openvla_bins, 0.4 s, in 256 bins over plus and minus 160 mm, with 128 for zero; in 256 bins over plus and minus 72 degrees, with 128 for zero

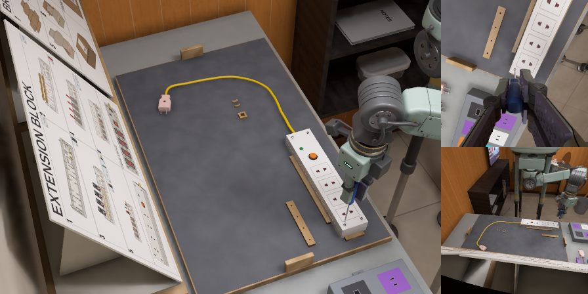R 247 85 1187, -2 62 78, 75 -51 43, 13. Base. Camera 1124, -2 -65 -76

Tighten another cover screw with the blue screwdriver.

132 121 121 127 92 85 11 128 128 128
